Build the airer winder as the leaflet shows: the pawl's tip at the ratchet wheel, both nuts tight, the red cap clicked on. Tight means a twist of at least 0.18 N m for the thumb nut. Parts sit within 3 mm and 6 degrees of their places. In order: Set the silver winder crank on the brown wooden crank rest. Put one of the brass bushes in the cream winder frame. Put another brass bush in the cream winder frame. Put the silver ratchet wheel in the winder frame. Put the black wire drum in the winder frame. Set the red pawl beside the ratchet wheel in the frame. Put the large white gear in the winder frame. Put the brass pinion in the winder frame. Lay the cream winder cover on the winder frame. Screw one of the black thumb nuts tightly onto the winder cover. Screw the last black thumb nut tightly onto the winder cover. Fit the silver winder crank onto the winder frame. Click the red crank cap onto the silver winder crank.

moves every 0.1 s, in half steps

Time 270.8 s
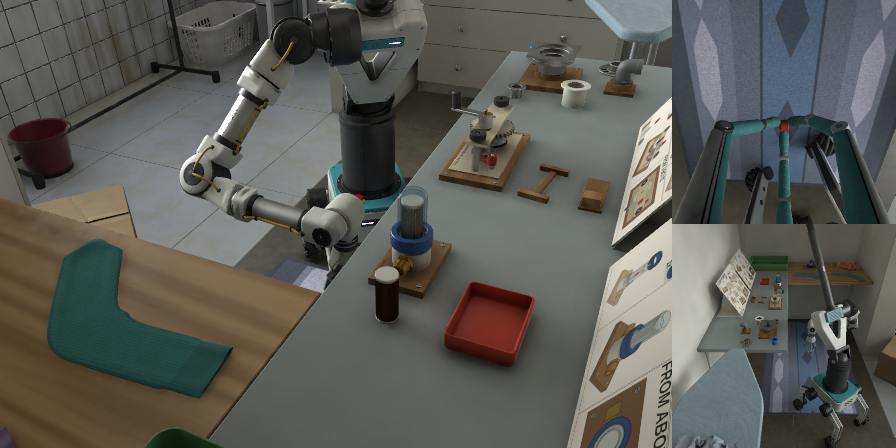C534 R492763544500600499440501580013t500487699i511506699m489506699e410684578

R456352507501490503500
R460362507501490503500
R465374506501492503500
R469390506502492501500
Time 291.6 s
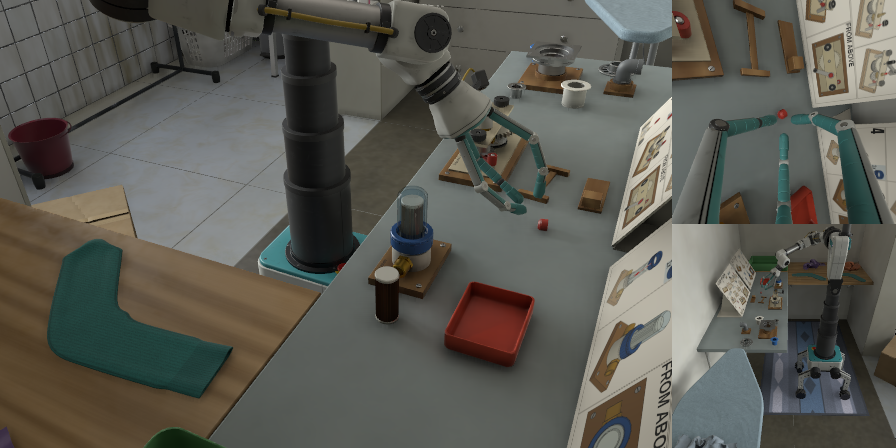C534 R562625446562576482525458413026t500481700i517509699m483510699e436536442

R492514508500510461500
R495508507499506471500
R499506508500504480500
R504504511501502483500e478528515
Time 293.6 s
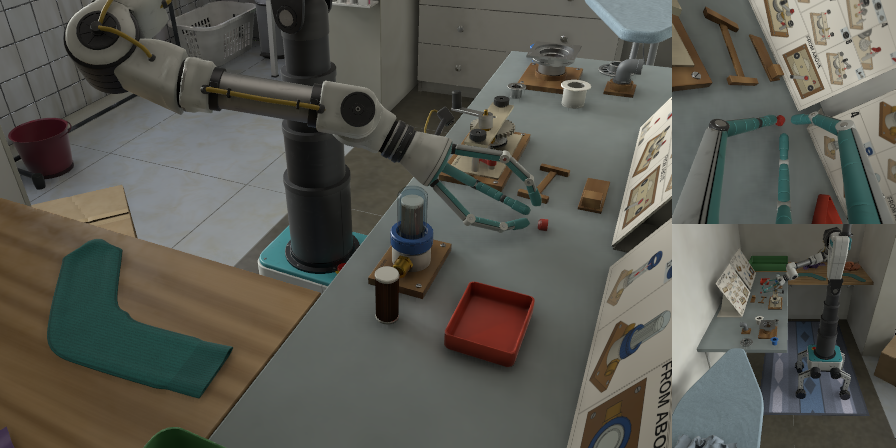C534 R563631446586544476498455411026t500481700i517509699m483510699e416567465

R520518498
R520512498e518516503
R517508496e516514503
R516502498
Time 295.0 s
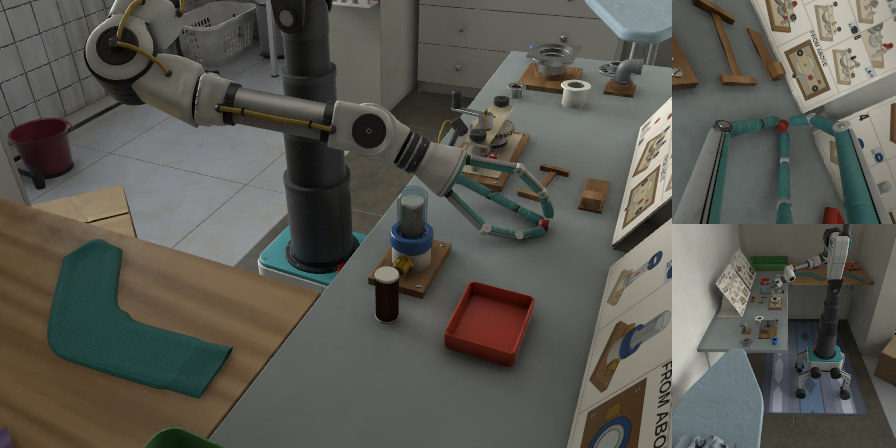C534 R568634445586544476498455411018t500485700i513507699m487509700e421572467

Rt500499500
Ri496498500
R499496502i495497499
Ri495497500
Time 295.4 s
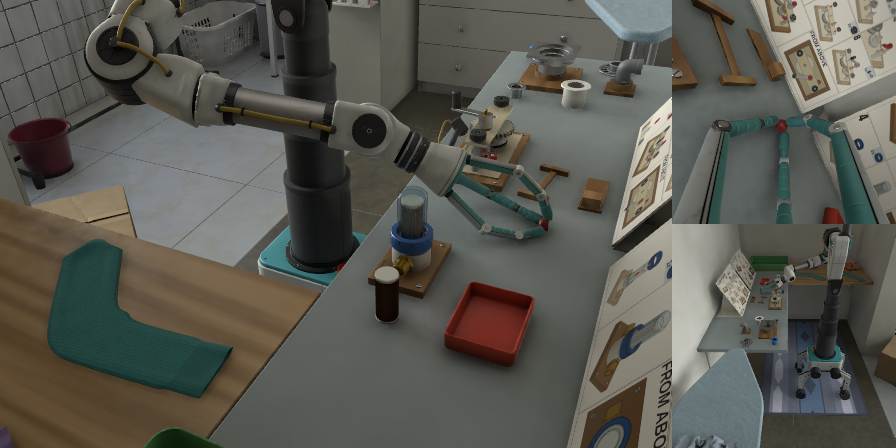C534 R568634445587544476498455411016t500483700i509505700m486509700e421572467

Ri496498500
Rt500504499i497499499m504498499
Rt500506498i495497497m506496498
Rm507496498
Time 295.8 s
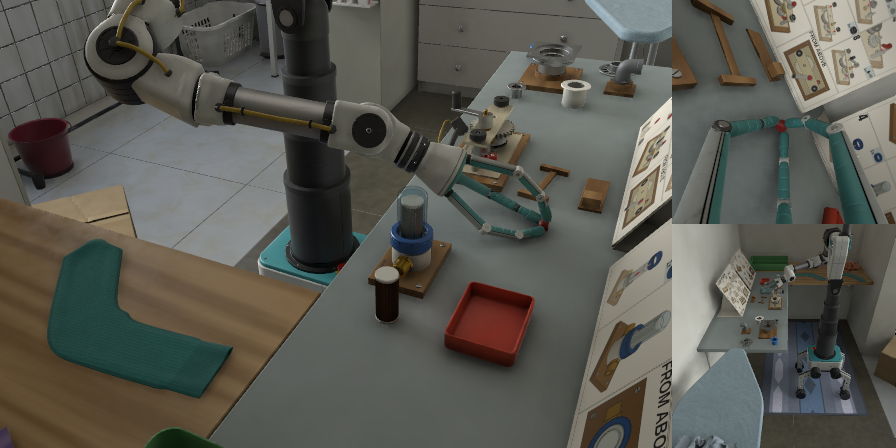C534 R568634445587544476498455411013t500485700i507504700m486508700e421572467

R499494502
R499488502
R499480502i495497498e493498501
R500476504
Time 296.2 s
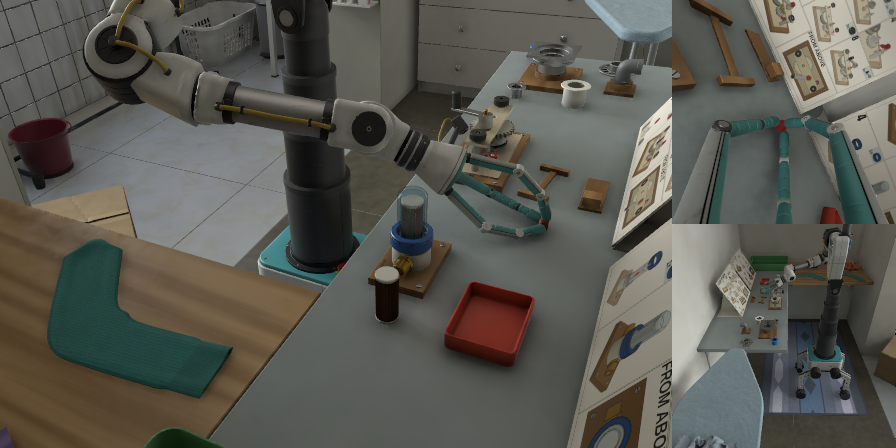C534 R568633445587544476498455411012t500485699i506504699m487508699e420572466

R500480504
hold
hold
hold
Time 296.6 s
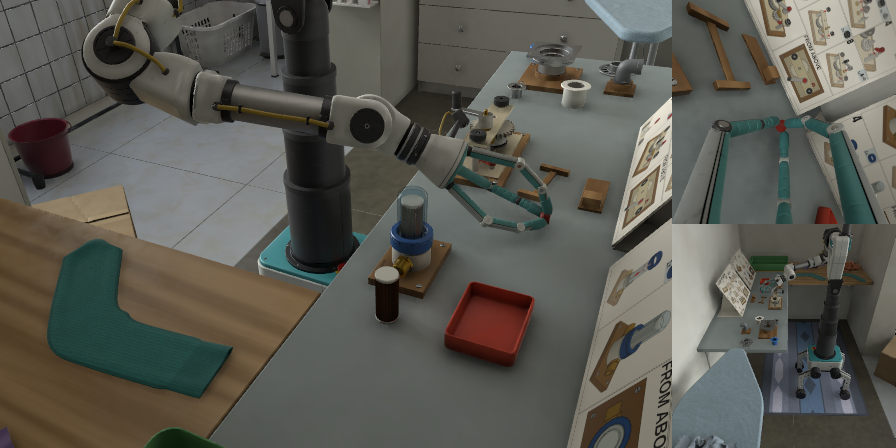C534 R568631445587544476498455411012t500485699i506504699m487508699e420572467

R498494504499500502500
R498490504500500504500e500494496
R499488502500500509500e502490490
R501486503503500512500e506486485
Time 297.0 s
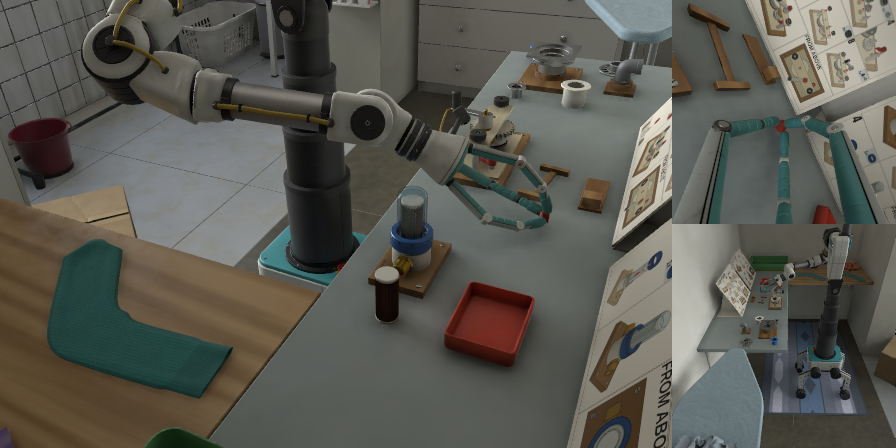C534 R568630445585547476499456410012t500485699i506504699m487508699e420572467

R501486503505500518500e514478473
R502486505508500523500e521470466
R502486505507500529500e529466458
R502486505509500534500e539466456
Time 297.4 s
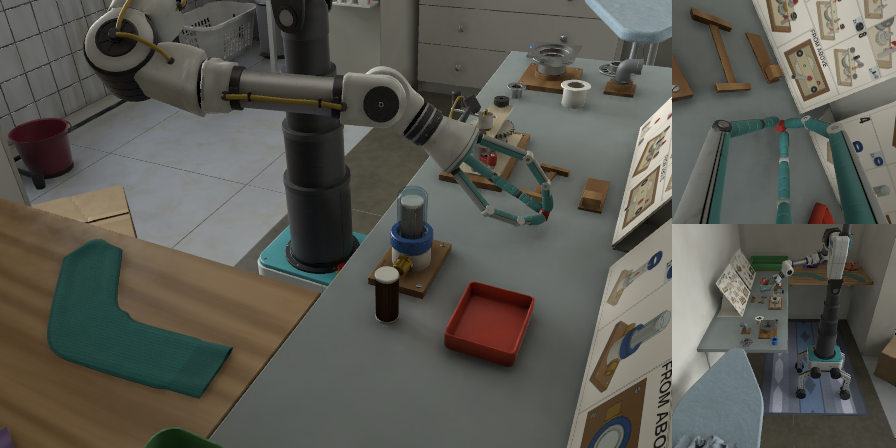C534 R568629445578558478504459409012t500485699i506504699m487508699e423569463

R502486505509500539500
R504486506512500542500
R504486506511500544500i496498499m506496498e567472457
R505486504513500545500
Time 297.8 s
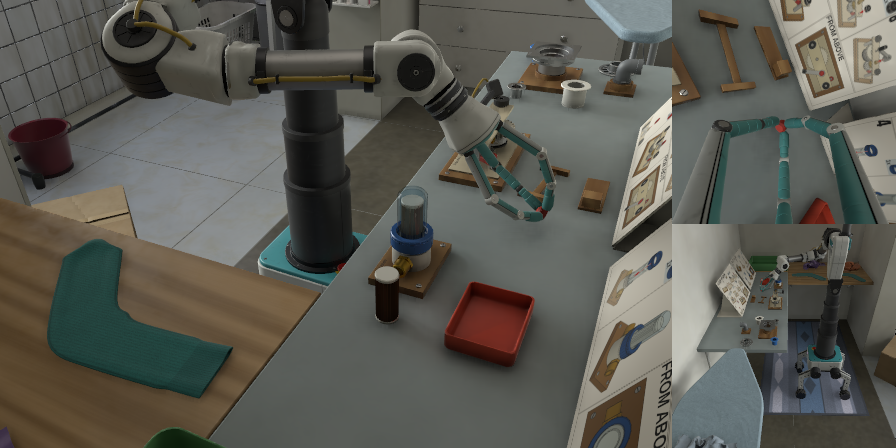C534 R568629446563575482512467406012t500485699i506504699m487508699e432565456

R505488504513498545500
R505488504513500545500
R506490507513500545500
R507490505512500547500
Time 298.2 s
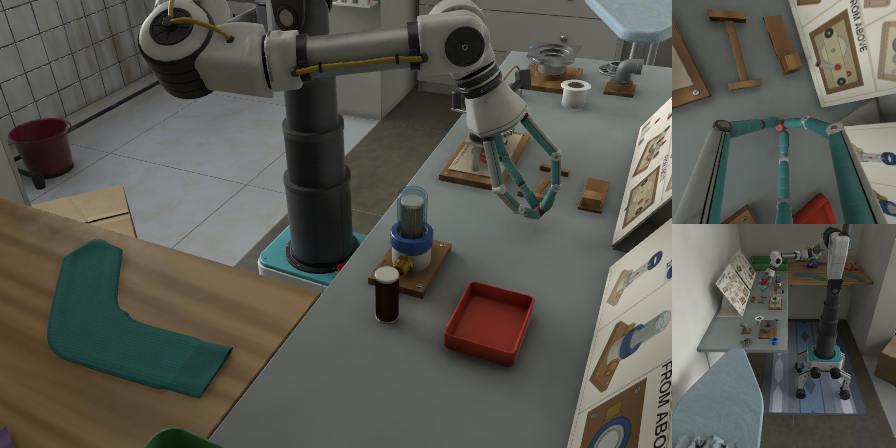C534 R567629446545588487518476405011t500486699i506504699m488507699e445564452

R507492505512500547500
R507494505512500547500
R507496505512500547500
R507496505511500544500
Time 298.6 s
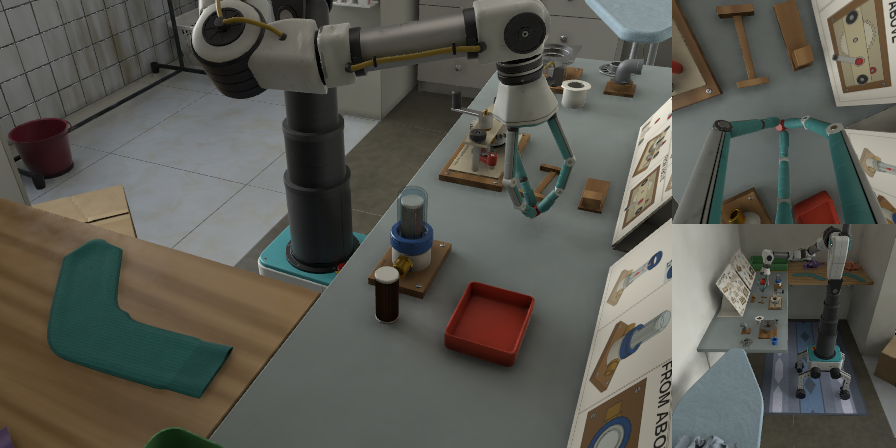C534 R567629447518598495523491403009t500487699i505503699m489507699e462565452

R507496505510500542500
R505498504509500539500t500502500i498498499
R505500504509500534500t500502500i497498499m502499500
R505502504508500532500t500501501i499499501m501500501
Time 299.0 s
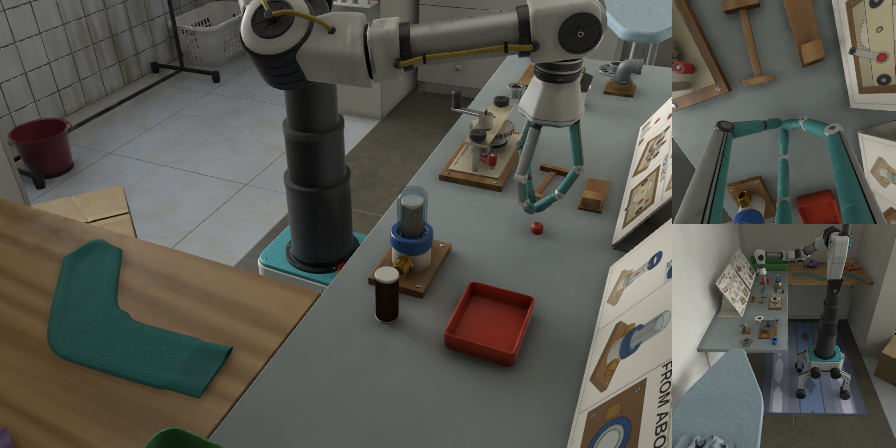C534 R566629448497600501524502403002t500490698i503501698m492504698e478563453

R505502504506500527500t500502501
R503502503504500521500m502499501
R501502503503500514500t500504500m503498500
Rt500505500m504498500
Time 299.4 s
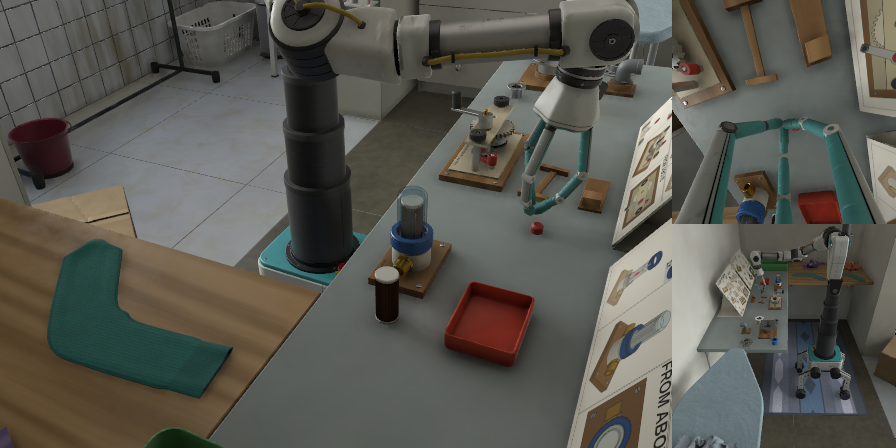C534 R566630448485599504524508403001t500492700i504502700m493504700e487562455

Rt500505500m505498500
Rt500505500m505498500
Rt500505498i493496497m506497497
R499496502498502499500
R498492499497510497500t500498498i499499498m500500498
R498488495494522493500t500489500i509505500m492505500
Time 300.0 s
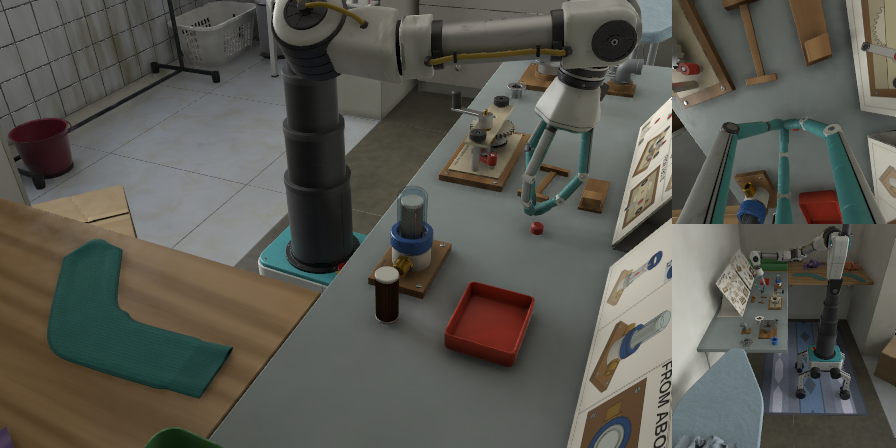C534 R566630448485599504522507403000t500493699i504503700m494504699e488562455

R498482488492536488500t500485500i514508500m488507500
R498478484491546485500i513507501
R496476483492550483500i507504500m494503500
R497478486492548483500
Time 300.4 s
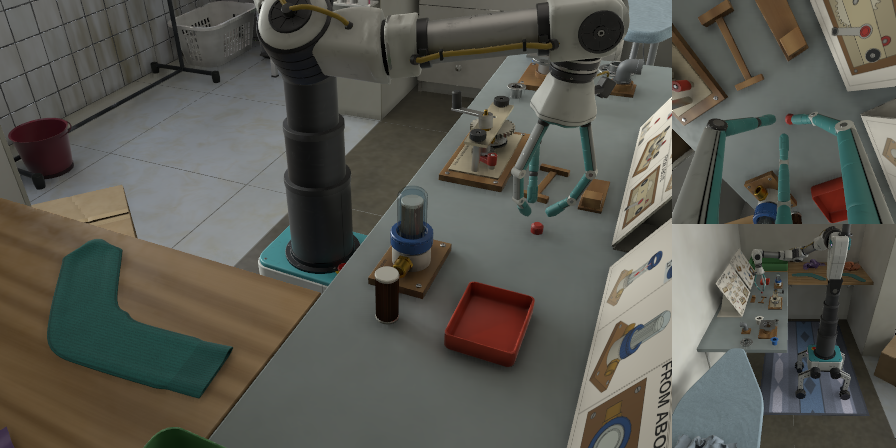C534 R567627445493600502501502400029t500479699i518510700m482510699e483562453

R498482488496540485500
R499486493496528489500
R500490496499516493500
hold
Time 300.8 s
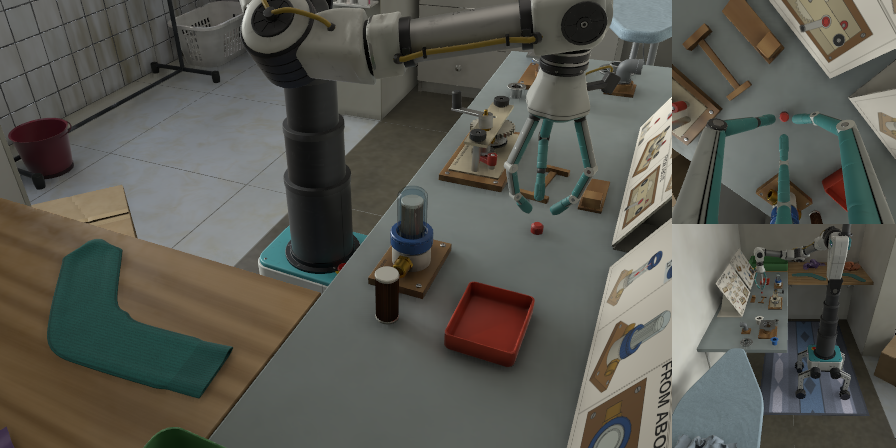C534 R567625443500600500482500402030t500479699i518511700m482511699e478563453

hold
hold
R500510504
R499526506499500502500
